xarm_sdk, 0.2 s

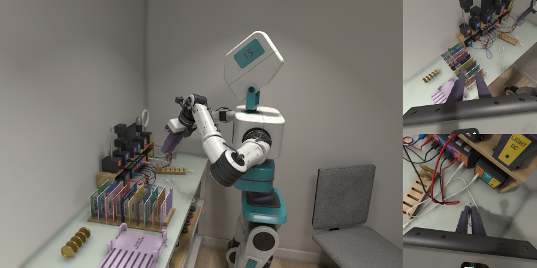R 569 -536 69, 33 17 -93, 47 -88 0, 9. L 408 212 370, 47 -33 -82, -57 -82 0, 30. Base. Camera 162 1278 767, 10 -95 -29, -99 -12 5
right.set_servo_cartesian([568.9, -536.3, 68.5, 179.8, -21.9, 27.9])
right.set_gripper_position(61)
left.set_servo_cartesian([408.2, 212.2, 369.8, -179.9, -35.0, -35.0])
left.set_gripper_position(200)
base.move(0.0, 0.0, 0.0)

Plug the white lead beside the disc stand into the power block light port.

right.set_servo_cartesian([584.7, -538.1, 70.8, 179.8, -26.0, 19.8])
right.set_gripper_position(0)
left.set_servo_cartesian([408.3, 212.4, 369.7, -179.9, -35.0, -35.0])
